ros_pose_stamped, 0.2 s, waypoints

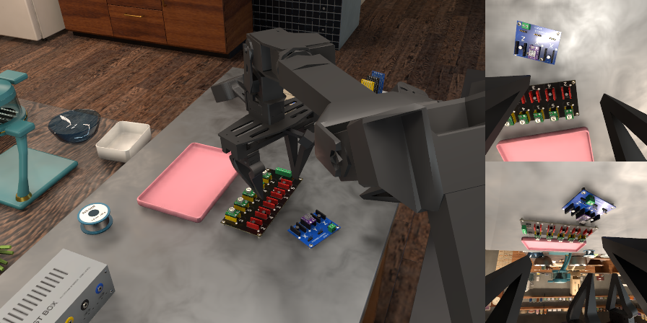R 283 -8 100, 78 11 -62, -30 93 -21, 66. L 396 75 118, -5 1 -100, 44 90 -1, 66. Camera 183 592 550, 37 -73 -58, -90 -43 -5
right_pose: {position: {x: 0.2830, y: -0.0079, z: 0.0999}, orientation: {x: -0.184, y: 0.880, z: -0.027, w: 0.436}}
right_gripper: {position: 0.0660}
left_pose: {position: {x: 0.3956, y: 0.0750, z: 0.1179}, orientation: {x: -0.228, y: -0.973, z: 0.001, w: 0.028}}
left_gripper: {position: 0.0660}

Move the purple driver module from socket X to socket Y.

right_pose: {position: {x: 0.2791, y: -0.0132, z: 0.1035}, orientation: {x: -0.184, y: 0.880, z: -0.027, w: 0.436}}
left_pose: {position: {x: 0.3970, y: 0.0794, z: 0.1201}, orientation: {x: -0.227, y: -0.973, z: -0.001, w: 0.030}}
